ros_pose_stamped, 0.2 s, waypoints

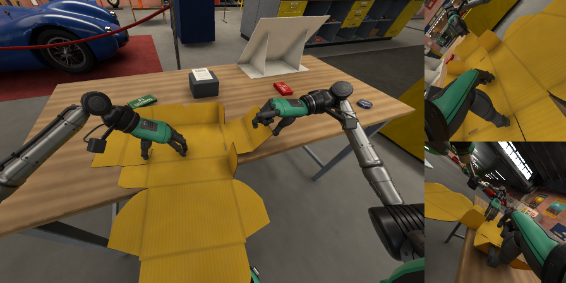R 490 -219 863, 0 55 -83, 0 83 55, 34, tips 15 13 110, 15 80 110, 6 43 74, -10 40 66, -21 39 59. L 488 80 795, 2 -3 -100, 0 100 -3, 96, tips 15 11 122, 21 -105 124, 4 -106 125, -13 -107 122, -28 -104 102. Base. Head -9 35. Camera 187 -12 1192, 64 -12 -76, -15 -99 4
right_pose: {position: {x: 0.4897, y: -0.2192, z: 0.8631}, orientation: {x: -0.001, y: 0.957, z: 0.289, w: 0.000}}
right_gripper: {position: 0.0339}
right_thumb: {thumb_x: 0.0146, thumb_y: 0.0128, thumb_z: 0.1099}
right_index: {index_x: 0.0153, index_y: 0.0800, index_z: 0.1101}
right_middle: {middle_x: 0.0064, middle_y: 0.0434, middle_z: 0.0745}
right_ring: {ring_x: -0.0098, ring_y: 0.0400, ring_z: 0.0657}
right_little: {little_x: -0.0210, little_y: 0.0388, little_z: 0.0593}
left_pose: {position: {x: 0.4876, y: 0.0804, z: 0.7951}, orientation: {x: 0.000, y: 1.000, z: -0.013, w: 0.009}}
left_gripper: {position: 0.0960}
left_thumb: {thumb_x: 0.0154, thumb_y: 0.0112, thumb_z: 0.1225}
left_index: {index_x: 0.0211, index_y: -0.1055, index_z: 0.1239}
left_middle: {middle_x: 0.0041, middle_y: -0.1063, middle_z: 0.1251}
left_ring: {ring_x: -0.0125, ring_y: -0.1069, ring_z: 0.1216}
left_little: {little_x: -0.0281, little_y: -0.1044, little_z: 0.1022}
base: {forward: 0.0000, left: 0.0000, turn_left: 0.000}
head: {pan: -0.150, tilt: 0.619}

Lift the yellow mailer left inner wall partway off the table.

right_pose: {position: {x: 0.4917, y: -0.2199, z: 0.8609}, orientation: {x: -0.002, y: 0.958, z: 0.286, w: -0.002}}
right_gripper: {position: 0.0327}
right_thumb: {thumb_x: 0.0155, thumb_y: 0.0130, thumb_z: 0.1098}
right_middle: {middle_x: 0.0064, middle_y: 0.0441, middle_z: 0.0748}
right_ring: {ring_x: -0.0098, ring_y: 0.0401, ring_z: 0.0657}
right_little: {little_x: -0.0207, little_y: 0.0388, little_z: 0.0594}
left_pose: {position: {x: 0.4866, y: 0.0798, z: 0.7801}, orientation: {x: 0.002, y: 1.000, z: 0.012, w: 0.001}}
left_thumb: {thumb_x: 0.0164, thumb_y: 0.0078, thumb_z: 0.1233}
left_middle: {middle_x: 0.0018, middle_y: -0.1147, middle_z: 0.1252}
base: {forward: -0.0001, left: 0.0002, turn_left: 0.001}
